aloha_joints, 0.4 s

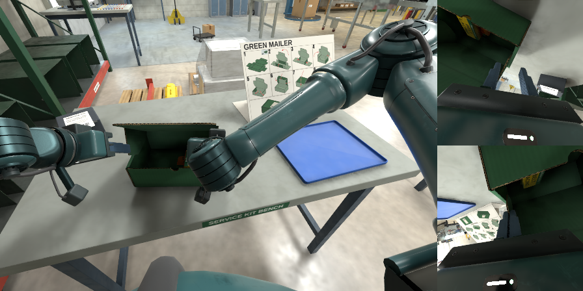R joints 105 24 -114 128 -139 98 127, 465 -103 929, 81 -21 -55, 28 96 6, 2. L joints 91 58 -92 127 -125 55 73, 489 135 939, 63 -35 -69, 23 94 -26, 40. Torso joints 315. Base. Camera 110 -20 1250, 73 -18 -66, -24 -97 0
[1.580, 1.008, -1.607, 2.215, -2.189, 0.965, 1.279, 0.36, 1.827, 0.412, -1.986, 2.237, -2.433, 1.704, 2.216, 0.02, 0.315, 0.000, 0.000, 0.000]

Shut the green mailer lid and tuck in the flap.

[1.565, 1.125, -1.513, 1.940, -1.311, 0.892, 0.743, 0.36, 1.825, 0.411, -1.984, 2.229, -2.416, 1.697, 2.205, 0.00, 0.315, 0.000, 0.000, 0.000]
